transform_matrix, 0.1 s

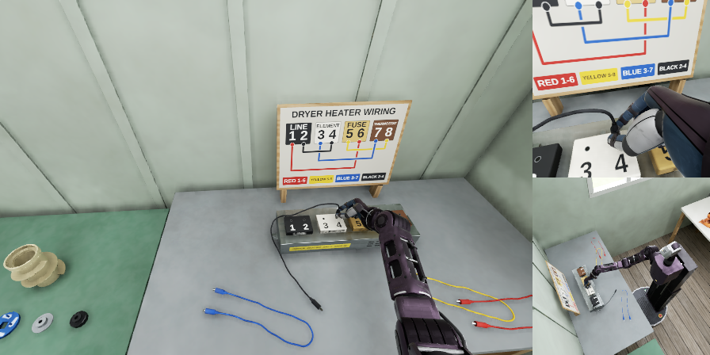R 619 -273 931, 32 59 -74, 88 -48 0, 3, tips 13 28 104, 13 49 106, 6 37 55, -8 35 50, -18 35 45. Base. Head -3 42. Camera 134 -7 1537, 74 -4 -67, -5 -100 0
matrix: 0.358 0.875 0.325 0.619 0.648 -0.483 0.588 -0.273 0.672 0.000 -0.741 0.931; gripper: 0.003; thumb: 0.013 0.028 0.104; index: 0.013 0.049 0.106; middle: 0.006 0.037 0.055; ring: -0.008 0.035 0.050; little: -0.018 0.035 0.045
base: 0.000 0.000 0.000
head: -0.055 0.735

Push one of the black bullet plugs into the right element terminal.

matrix: 0.358 0.876 0.324 0.618 0.649 -0.483 0.588 -0.273 0.671 0.000 -0.741 0.931; gripper: 0.000; thumb: 0.014 0.035 0.102; index: 0.014 0.042 0.104; ring: -0.009 0.035 0.050; little: -0.018 0.034 0.044
